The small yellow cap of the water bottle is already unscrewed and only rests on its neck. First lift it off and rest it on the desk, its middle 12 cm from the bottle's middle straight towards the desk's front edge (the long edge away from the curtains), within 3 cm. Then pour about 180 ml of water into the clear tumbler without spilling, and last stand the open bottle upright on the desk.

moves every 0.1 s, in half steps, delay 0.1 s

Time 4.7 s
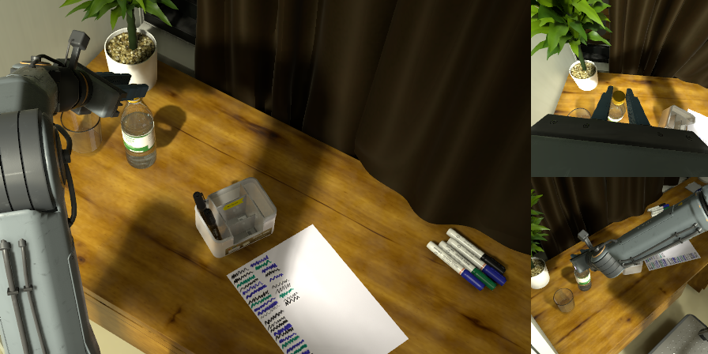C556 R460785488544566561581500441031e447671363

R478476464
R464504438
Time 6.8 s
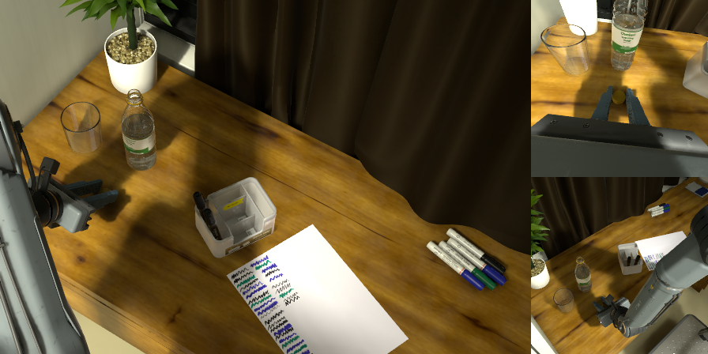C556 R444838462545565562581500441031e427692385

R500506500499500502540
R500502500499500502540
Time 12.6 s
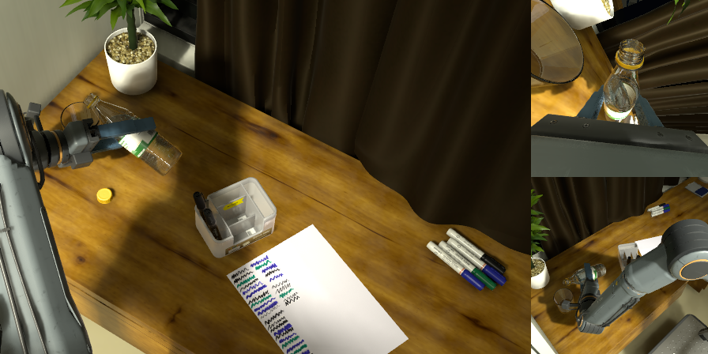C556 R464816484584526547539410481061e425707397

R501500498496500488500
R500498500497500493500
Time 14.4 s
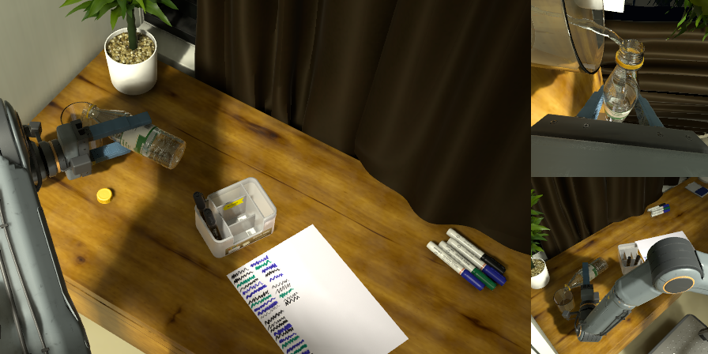C556 R465813484590505544507400497061e421717403

R501496498499500497500
R501496498
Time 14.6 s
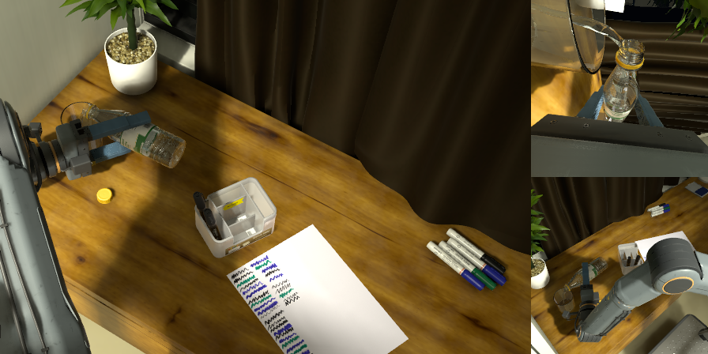C556 R465813484590504544506400497061e421718403

R500496500499500497500
hold
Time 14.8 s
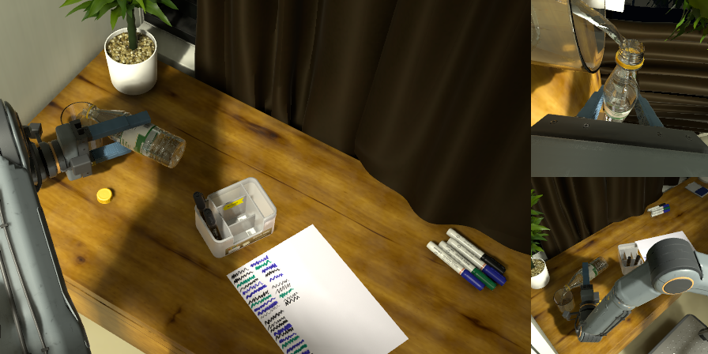C556 R465813484590503544505400498061e421718403

R500498500498500499500
R500496500498500499500
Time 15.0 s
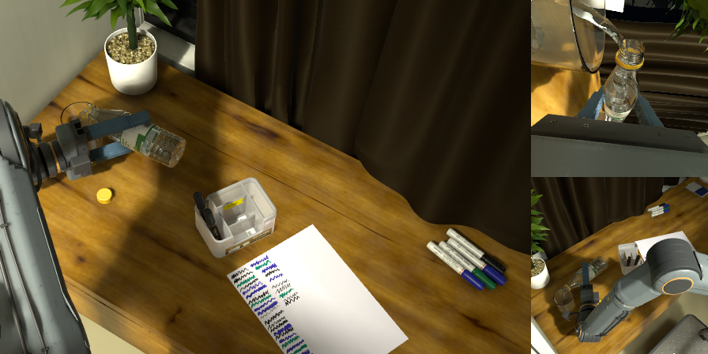C556 R465813484590502544504400498061e421718403

R500496500499500497500
R500496500499500497500
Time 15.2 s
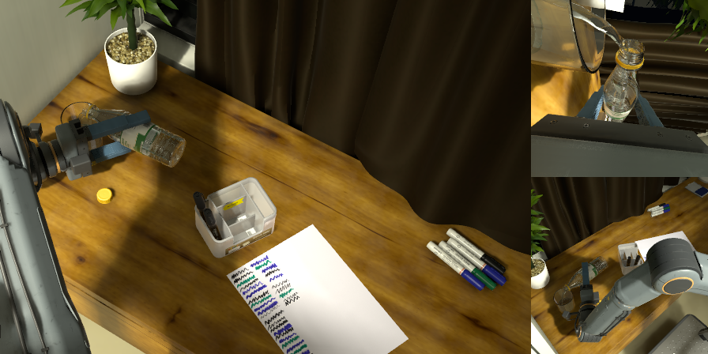C556 R465812484590503544504400498061e421718403

hold
R500496500498500499500
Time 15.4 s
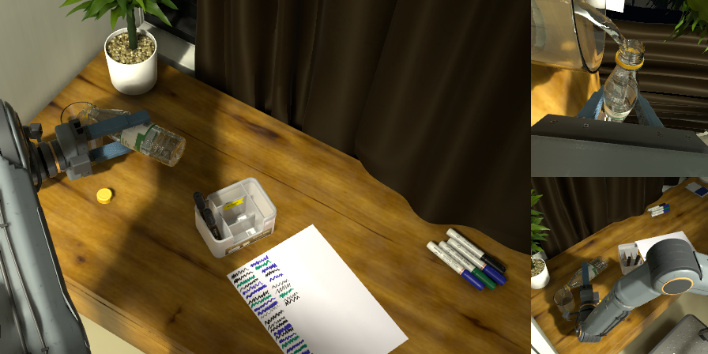C556 R465812484590502544502400499061e421718403

R500496500499500497500
R501496498499500497500
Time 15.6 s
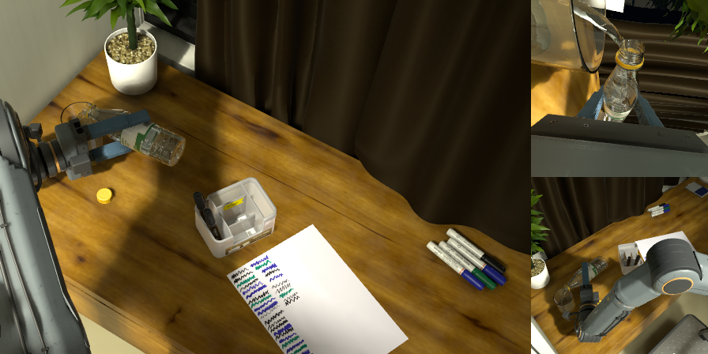C556 R465812484590502544502400499061e421718403

hold
R500496500499500497500
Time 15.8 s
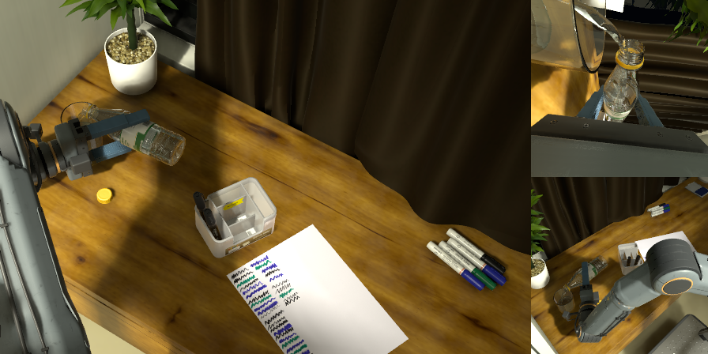C556 R465812484590501544501400499061e421718403

R500496500
R500496500498500499500
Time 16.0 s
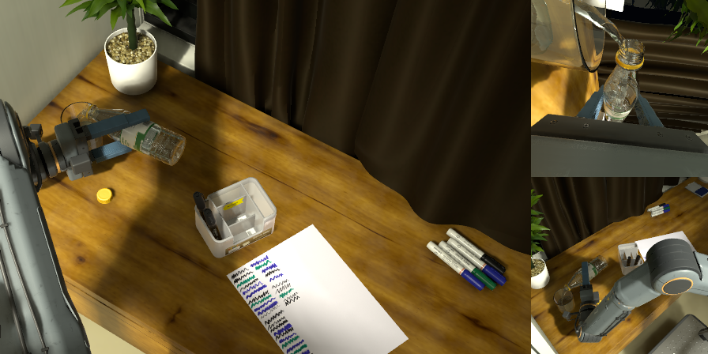C556 R465811484590500544500400500061e421718403

R500496500498500499500
R500496500499500497500
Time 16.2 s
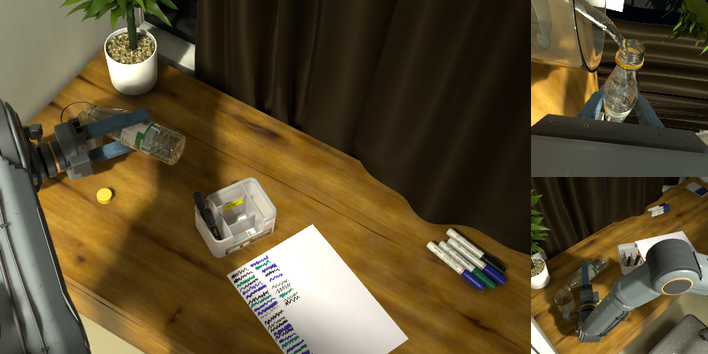C556 R465811484590500544500400500061e421718403

R500496500499500497500
hold
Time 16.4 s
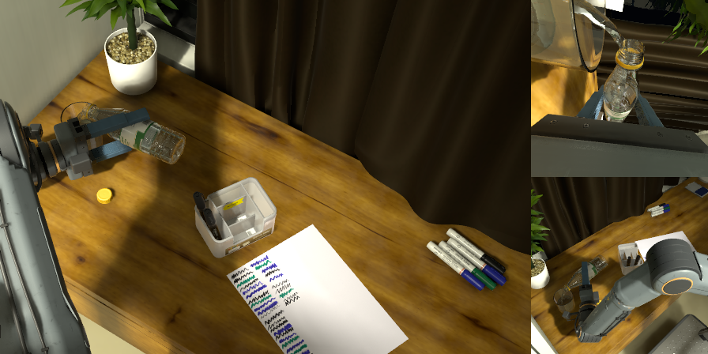C556 R465811484590499544499400500061e421718403

R500496500498500499500
R500496500499500497500
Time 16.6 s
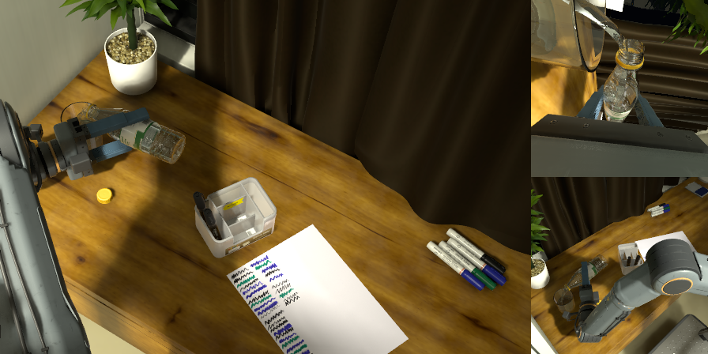C556 R465810484590499544499400501061e421718403

R498496499499500497500
hold
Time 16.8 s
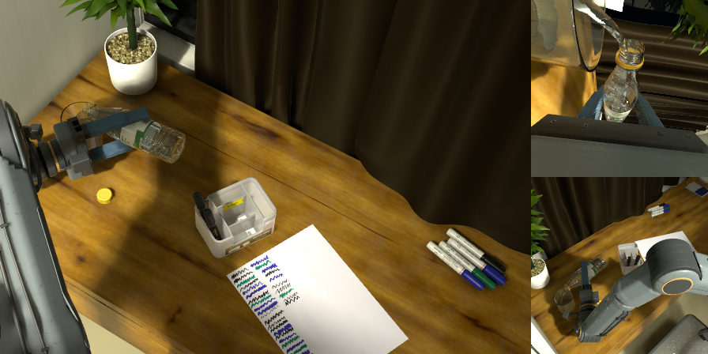C556 R465810484590498544498400501061e421718403

hold
hold
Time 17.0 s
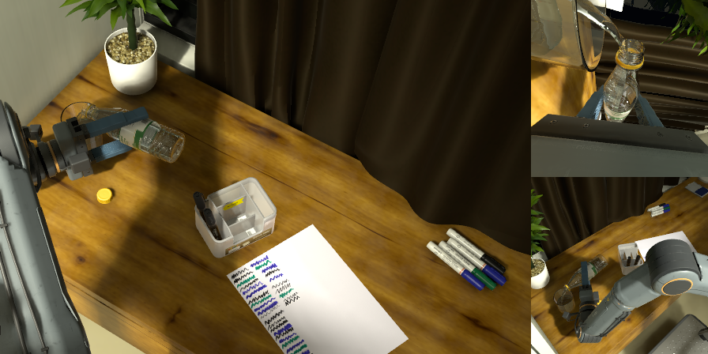C556 R465810484590498544497400501061e421719403

hold
hold
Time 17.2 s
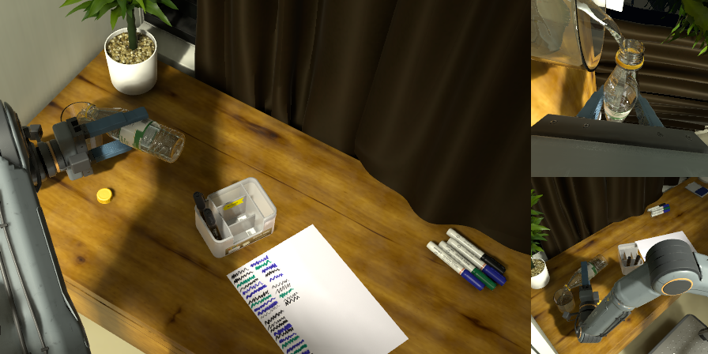C556 R465810484590498544497400501061e421719403

hold
hold
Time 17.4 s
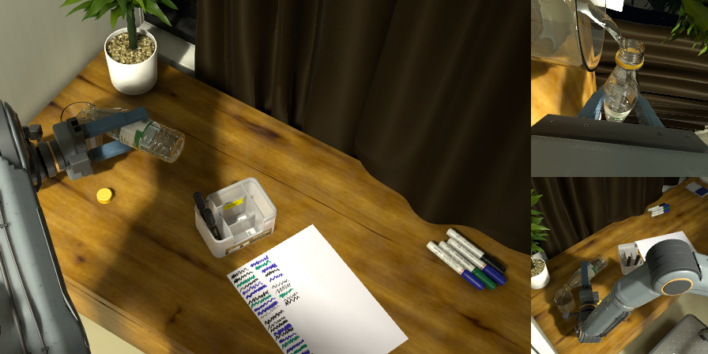C556 R465810484590498544497400501061e421719403

hold
hold
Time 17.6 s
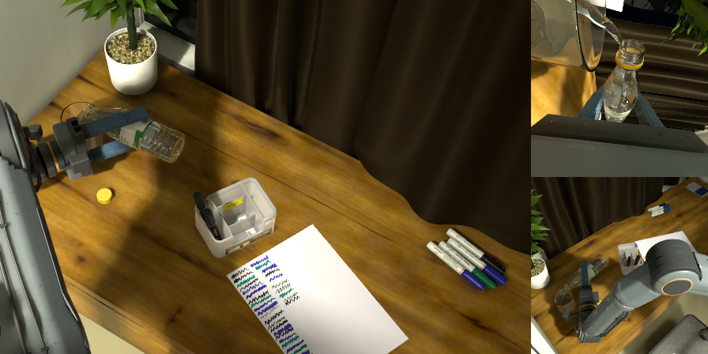C556 R465810484590498544497400501061e421719403

R502500501
R502502501501500503500
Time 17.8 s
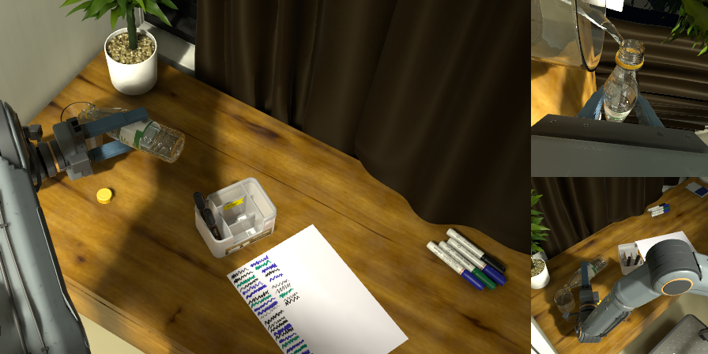C556 R465810484590498544497400501061e421719403

R501502498
hold
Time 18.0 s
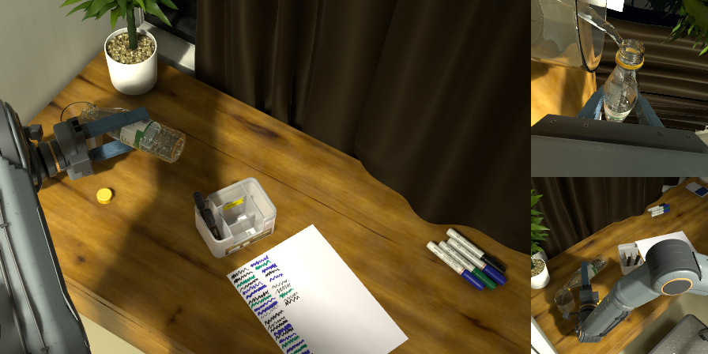C556 R465810484590499544498400501061e421719403

R500502500
hold
